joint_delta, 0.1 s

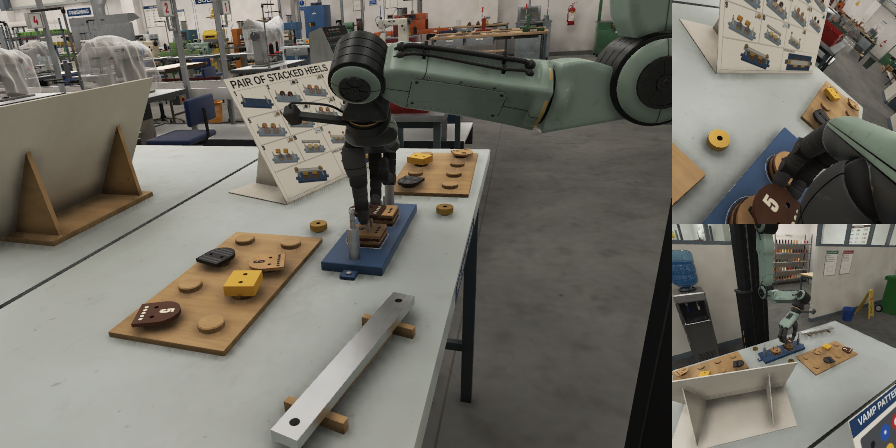R joints 3 -9 111 -37 -102 86, 400 -138 78, 0 1 -100, -12 -99 -1, 46, tips 19 23 149, 31 89 150, 8 88 150, -13 51 67. Torso joints 830. Base. Camera 370 649 368, 10 -92 -38, -99 -7 -7

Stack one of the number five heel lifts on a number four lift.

R499500497500505499485t501515498i499492499m500493498r500500500
